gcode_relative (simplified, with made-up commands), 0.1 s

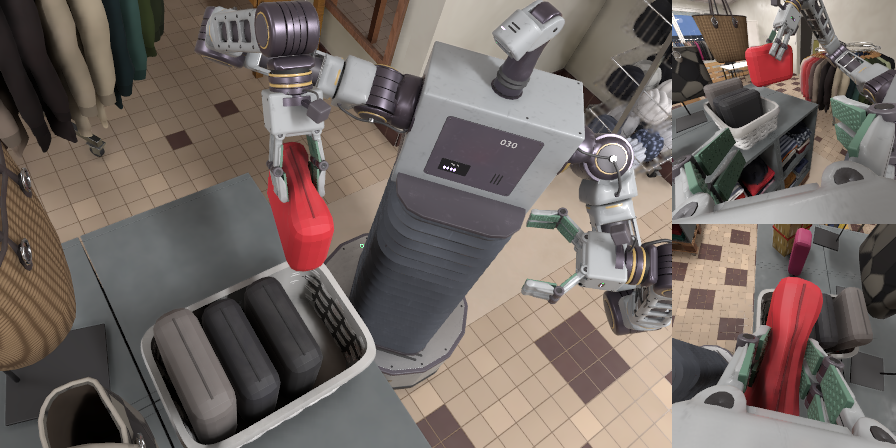R 462 -336 1360, 49 29 -82, 52 -85 1, 45. L 426 57 1312, 1 -97 -26, -97 -7 22, 112. Camera 969 -246 2015, -57 -2 -82, -24 96 15

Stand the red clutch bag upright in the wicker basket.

T1 G91 G1 X14.3 Y16.6 Z-8.8 A-0.1 B-0.2 C3.5 S41.9
